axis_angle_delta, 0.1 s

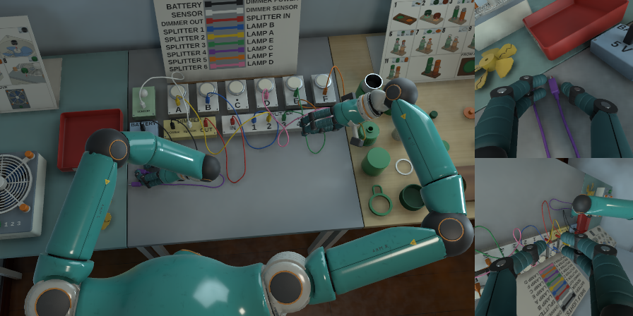R 448 -342 258, 5 71 -71, -13 70 70, 21, tips 0 -20 145, 12 18 146, -12 19 147. L 465 111 20, 24 81 -54, 84 -46 -30, 21, tips 0 19 146, 12 -18 146, -12 -19 147. Base. Camera -19 -120 1270, 37 -3 -93, -8 -100 0

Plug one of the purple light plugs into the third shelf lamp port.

right position: 0.0 0.0 0.0; gripper: 2.1; thumb: 0.0 0.1 0.0; index: 0.0 -0.1 -0.1; middle: 0.0 0.0 0.0
left position: 0.2 -0.1 0.1; rotation: 0.16 0.99 -0.01 3.8; gripper: 2.0; thumb: 0.0 0.0 -0.1; index: 0.0 0.0 0.0; middle: 0.0 0.0 0.0
base: 0.0 0.0 0.0
